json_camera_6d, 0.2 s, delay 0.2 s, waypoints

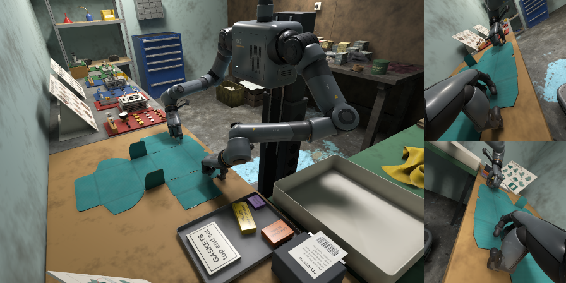R -166 -18 1229, 15 92 36, 12 35 -93, 13, tips 16 25 109, 26 65 109, 6 44 75, -13 40 67. L 7 131 957, -3 77 64, 79 41 -46, 13, tips 16 -25 109, 26 -65 109, 6 -44 75, -13 -40 67. Base. Camera 597, -5 -86 -50
{"right": {"position": [-0.166, -0.018, 1.229], "rotation": [0.982, -0.182, 0.056, 0.117, 0.350, -0.930], "gripper": 0.013, "thumb": [0.016, 0.025, 0.109], "index": [0.026, 0.065, 0.109], "middle": [0.006, 0.044, 0.075], "ring": [-0.013, 0.040, 0.067]}, "left": {"position": [0.007, 0.131, 0.957], "rotation": [0.612, -0.488, 0.622, 0.790, 0.410, -0.457], "gripper": 0.013, "thumb": [0.016, -0.025, 0.109], "index": [0.026, -0.065, 0.109], "middle": [0.006, -0.044, 0.075], "ring": [-0.013, -0.040, 0.067]}, "base": [0.000, 0.000, 0.000]}

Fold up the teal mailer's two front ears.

{"right": {"position": [-0.161, -0.034, 1.211], "rotation": [0.979, -0.197, 0.052, 0.116, 0.333, -0.936], "gripper": 0.000, "thumb": [0.019, 0.030, 0.108], "index": [0.025, 0.065, 0.109], "middle": [0.006, 0.044, 0.075], "ring": [-0.013, 0.039, 0.067]}, "left": {"position": [0.002, 0.107, 0.952], "rotation": [0.611, -0.488, 0.623, 0.791, 0.415, -0.449], "gripper": 0.000, "thumb": [0.019, -0.031, 0.107], "index": [0.025, -0.065, 0.109], "middle": [0.006, -0.044, 0.075], "ring": [-0.013, -0.040, 0.067]}, "base": [0.000, 0.000, 0.001]}
